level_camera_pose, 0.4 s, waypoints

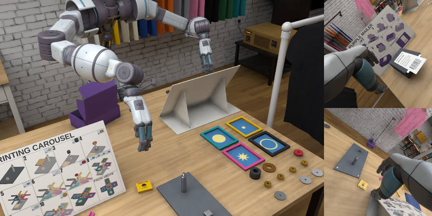R -108 690 906, -13 99 -4, 34 0 -94, 68, tips 21 14 153, 30 102 155, 6 103 154. L 232 739 1659, 9 99 -9, -12 10 99, 85, tips 22 -6 154, 30 -111 154, 6 -111 154. Base. Camera 907, -2 52 85, 100 4 0
R473673476487599496534500406068t500500500i500500500m500500500 L558685665509599491488510599085t500500500i500500500m500500500 B500500500

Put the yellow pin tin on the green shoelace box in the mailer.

R473700467489599497520499402068 Lm500501500
